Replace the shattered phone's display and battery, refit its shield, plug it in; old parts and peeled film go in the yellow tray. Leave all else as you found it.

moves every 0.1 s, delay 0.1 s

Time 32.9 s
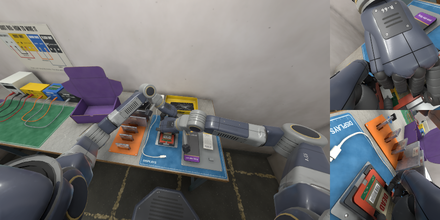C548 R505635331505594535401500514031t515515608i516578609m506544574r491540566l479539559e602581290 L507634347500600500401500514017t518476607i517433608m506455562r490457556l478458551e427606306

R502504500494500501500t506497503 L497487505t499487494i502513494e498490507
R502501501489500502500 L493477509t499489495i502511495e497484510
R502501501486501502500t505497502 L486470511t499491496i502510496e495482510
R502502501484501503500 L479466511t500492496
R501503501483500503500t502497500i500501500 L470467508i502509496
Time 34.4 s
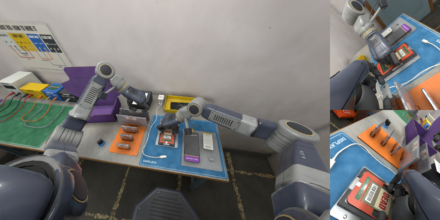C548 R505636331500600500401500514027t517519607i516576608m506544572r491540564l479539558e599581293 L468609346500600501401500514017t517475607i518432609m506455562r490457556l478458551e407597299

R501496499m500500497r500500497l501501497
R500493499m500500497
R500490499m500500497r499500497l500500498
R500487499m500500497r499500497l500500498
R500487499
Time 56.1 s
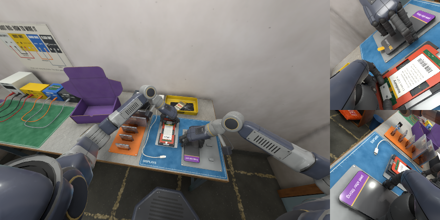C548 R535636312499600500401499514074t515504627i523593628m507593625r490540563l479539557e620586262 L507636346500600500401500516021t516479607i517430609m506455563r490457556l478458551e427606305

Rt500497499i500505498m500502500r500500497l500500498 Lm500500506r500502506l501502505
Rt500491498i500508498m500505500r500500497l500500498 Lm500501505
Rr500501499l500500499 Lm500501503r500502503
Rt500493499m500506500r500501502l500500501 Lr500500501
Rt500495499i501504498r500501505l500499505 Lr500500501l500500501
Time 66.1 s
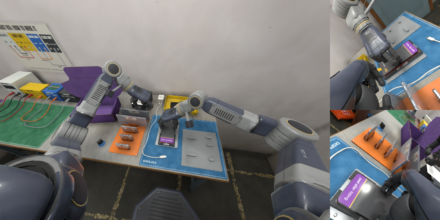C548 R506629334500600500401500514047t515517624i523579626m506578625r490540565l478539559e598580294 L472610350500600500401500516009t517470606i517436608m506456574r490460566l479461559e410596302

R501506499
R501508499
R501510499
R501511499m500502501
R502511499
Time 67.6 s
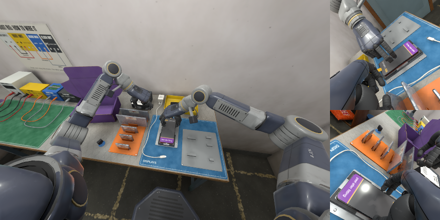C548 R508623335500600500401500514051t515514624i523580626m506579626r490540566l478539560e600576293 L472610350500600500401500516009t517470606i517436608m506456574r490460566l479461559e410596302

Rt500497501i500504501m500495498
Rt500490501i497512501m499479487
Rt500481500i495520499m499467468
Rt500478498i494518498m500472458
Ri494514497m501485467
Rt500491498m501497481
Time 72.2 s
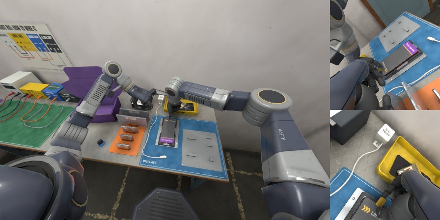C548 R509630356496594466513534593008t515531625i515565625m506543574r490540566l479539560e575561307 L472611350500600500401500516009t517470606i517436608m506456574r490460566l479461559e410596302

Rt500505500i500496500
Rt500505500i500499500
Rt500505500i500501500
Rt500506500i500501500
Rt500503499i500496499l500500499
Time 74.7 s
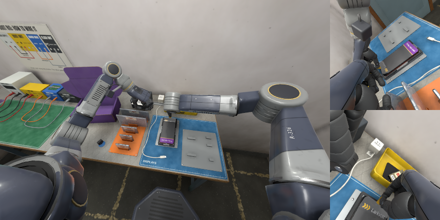C548 R508626352500600500514500599000t516549621i517557625m506545563r490542556l478542551e579555306 L472611350500600500401500516009t517470606i517436608m506456574r490460566l479461559e410596302

R498499485516500497500 L523507501497500498500i501505500
R498501485516500498500e489501503 L534511502495500498500t500497500i501505500e517501512
R499503486515500498500e486502504 L541515503495499498500t500498500i500503500e521501514
R499504487515500497500 L542520503495499497500t500498500
R499504487515500497500 L540524502494500496500t500498500
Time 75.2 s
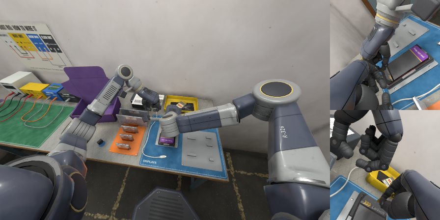C548 R508624347504595531514469594000t516548622i516557625m506545563r490543556l478542551e574554307 L486615351503600494401504515001t517466606i519443608m506456574r490460566l479461559e417597307

R499504489512500498500 L535526500495500497500t500501499i500502499
R499503492509500498500 L530526499496500498500t501498498i501505498m500500498r500500499l500500499
R500502495505500499500 L520523498498500498500t500501500i500501500m500500499r499500500l500501500
L510519497t500497499i500503498m500500499r500500499l500500499
L505514497t500499501i500497501m500500501r500500501l500500501
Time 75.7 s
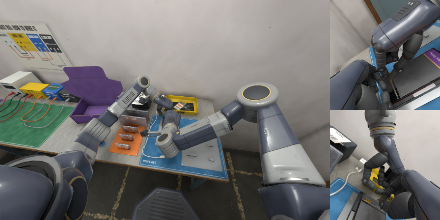C548 R507624343507587549512450586000t516547622i516556624m506545563r490543556l478542551e568558309 L503629352508598485402510514000t518464605i519446607m506456573r490460565l479461559e429602309

L503511497t500499501
L501509498
L500507499
R500497497497500500500 L500506499e499499500
R500493495494500501500 L501508499
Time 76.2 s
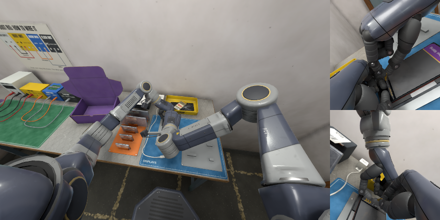C548 R507624343507587549512450586000t516546623i516556624m506545563r490543556l478542551e568558309 L505635351508599485402511514000t518462605i519443608m506456574r490460566l479461560e430605307

R499489492494500501500t504520490i505476488 L501508499
R499487487496500501500e504489499 Lt499502502i500501500
R498487484 L501507499499500501500t499499501i500504499m500500498r500500498l500500498
R497488483498500500500 Lt500496499i501506497m500500497r500500497
R498489483 Lt500495499i501506497m500500497l501500497
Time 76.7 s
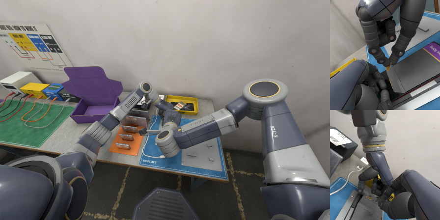C548 R507620338506590543513457589000t516545623i516555624m506545563r490543556l478542551e569554309 L505635352509599485402511514000t518461603i519444607m506456574r490460566l479461559e429604308

R498488484 Lm500500497r500500497
R498488485t503522489i505478489e494493500 Lt500499502i500502500m500500497r500500497l501499497
R498490487e494494500 L500504498t500500502m500500497r500500497
R499494492 L500499497i500501500m500500497r500500497l500500498
L500493495t500501502i500500501m500500497r500500497l500500498
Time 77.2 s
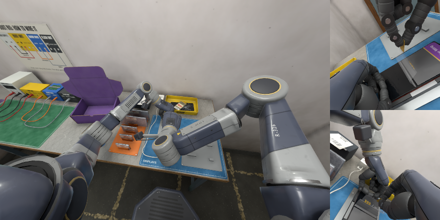C548 R505614330506591542513458590000t516546623i516555624m506545563r490543556l478542551e567552309 L505636352508599485402511514000t518459602i520447605m506456569r490460561l479460555e430604308

L498492484t500501502i500499501m500500497r500499498l500500498
L496495473t499504503i499496502m500500504r500500504l500501503
L496502476t499503502m500500506
L498506488i499498501m500500506
R500497496 L500509497m500500502r500500502l500500502
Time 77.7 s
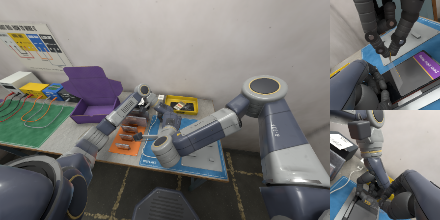C548 R505614329506591541513458590000t516546623i516555624m506545563r490543556l478542551e567552309 L504634343508599485402510514000t518462606i519444608m506457569r491460562l479461556e426608303

R500494493 L501509499m500500502r500500502l500500502
R499491489 L501509499t500502502m500500502
R499489487 Lr500500502l500500502
R498487486e494487500 Lm500500502
R498485486499500500500e490477497 Lt500502504
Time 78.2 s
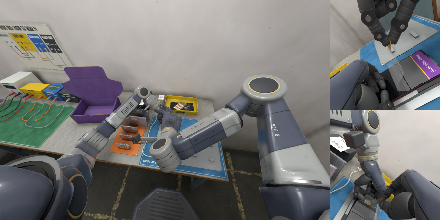C548 R505610325506591541513458590000t516546623i516555624m506545563r490543556l478542551e566551309 L504635343509599485402511514000t518461604i519443607m507457573r491460565l478461559e426609302

R498484486497500500500e495474496
R499483487494500501500e500474493 Lt499503505
R499483489492500501500e507480494
R499482490491500501500e512489496 Lt499504505i500500501
R500481492490499502500e516492495 Lt499505506
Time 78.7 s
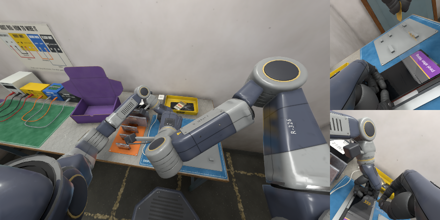C548 R504601318505594534513465593000t516545623i516555624m506545563r490543556l478542551e564539307 L504635343508599485402511514000t518461604i519443607m507457574r491460566l478461560e426609303

R501481493490498502500e519492494
R503481496490495501500 Lt499506506i500500501
R504481499490493500500e527504495 Lt499506506
R505483501492492501500 Lt498507507
R505487502494493501500
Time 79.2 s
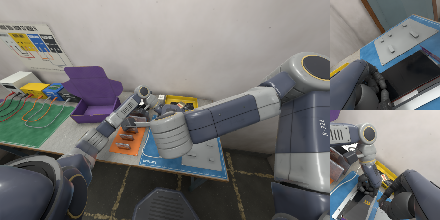C548 R504591314502599516507484598000t516546623i516555624m506545563r490543556l478542551e575537304 L504635343508599485402510514000t518461605i519443608m507457574r491460566l478461560e426609303

R504492502496495500500 Lt498508507
hold
Lt498509507
Li499499500
Lt498510507
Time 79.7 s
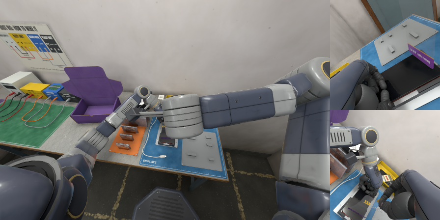C548 R505588315501599510500490599000t516546623i516555624m506545563r490543556l478542551e581538302 L504635343508599485402510514000t518461605i519443608m507457574r491460566l478461560e426609303

hold
Lt498510508
R501500500 Li500501500
Lt498510507
Lt498511507
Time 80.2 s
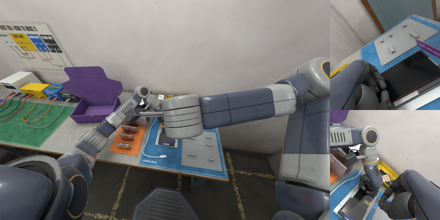C548 R505588315501599510500490599000t516546623i516555624m506545563r490543556l478542551e581538302 L504635343508599485402510514000t518461606i518443608m507457575r491460566l478461560e426609303

hold
hold
R510500502500496500500 L500504499
R521500504500491499500 L500498499
R531499506500487499500 L499496499500499500500t499511506
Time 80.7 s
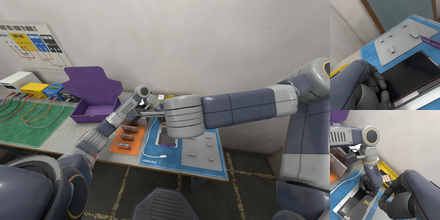C548 R507588315500599510497490599000t516546623i516555624m506545563r490543556l478542551e584539301 L504635343508599485402510514000t517462607i518443608m507457575r491460566l478461560e426609303

R535498509500484498500e556518468 L497495498501498500500i500499500e494498499
R534498516500482498500e554521463 L494492497502497501500t500506502
R532498523500481498500 L493490497502496501500t500502500
R529498529500481498500 L494489496502496501500t501494496
R527498534500481498500 L494489495502496502500t501492495
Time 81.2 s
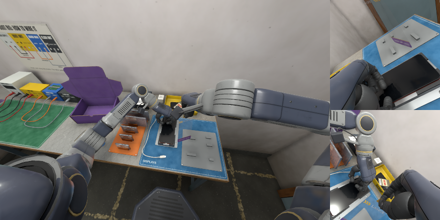C548 R524587323501600510467491594000t516546623i516555624m506545563r490543556l478542551e610549284 L502631342507599488401508510007t516472612i518443608m507457575r491460566l478461560e423608301

R524498536500481497500 L494489490502496502500
R521499537500481497500 L494491483502496502500
R515500538500481497500e497513505 L495493474502496502500e496503493
R511500540500481498500e491510513 L495494467502496501500t500499499
R509500541501481498500e486508519 L495496463503496501500
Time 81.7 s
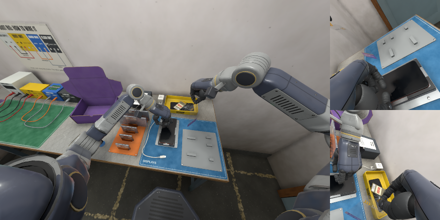C548 R536586343502600509436494577000t516546623i516555624m506545563r490543556l478542551e616560279 L499626334504600492400504502000t517464607i518442608m507457575r491460566l478461560e418609297

R507501542501481497500 L496498463503496502500
R507501542501481497500 L497504464502496502500
R507500543500481497500 L498509465501496502500
R507501542500482497500 L498512465501496502500
R506500539501483498500e463490527 L498512467502496501500
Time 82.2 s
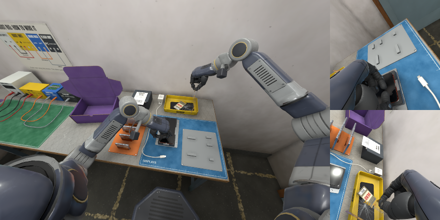C548 R540586367502600509413498549000t516546623i516555624m506545563r490543556l478542551e604562292 L497626315502600497400502494000t517463606i518442608m507457575r491460566l478461560e416618284

R506500532501486498500 L499510473502497501500
R505500524501490498500 L499508479501498501500
R503500513501494499500 L499505488e499503491
L500501496e498499500
hold
